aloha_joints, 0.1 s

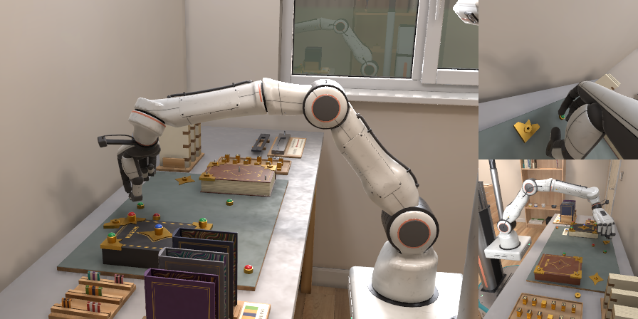R joints -2 31 71 -59 73 54, 781 -88 877, 3 -3 -100, 53 -85 4, 18, tips 25 38 154, 24 94 157, 9 61 105, -14 57 94, -30 55 84. Torso joints 301. Base. Camera 297 1259 1423, 13 -95 -30, -99 -14 1
[-0.036, 0.534, 1.235, -1.028, 1.278, 0.936, 0.13, 0.025, 0.038, 0.154, 0.024, 0.094, 0.157, 0.009, 0.061, 0.105, -0.014, 0.057, 0.094, -0.030, 0.055, 0.084, 0.301, 0.000, 0.000, 0.000]

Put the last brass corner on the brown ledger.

[-0.094, 0.644, 1.107, -1.077, 1.387, 0.984, 0.13, 0.025, 0.039, 0.155, 0.024, 0.094, 0.156, 0.009, 0.061, 0.105, -0.014, 0.057, 0.093, -0.031, 0.056, 0.084, 0.301, 0.000, 0.000, 0.000]
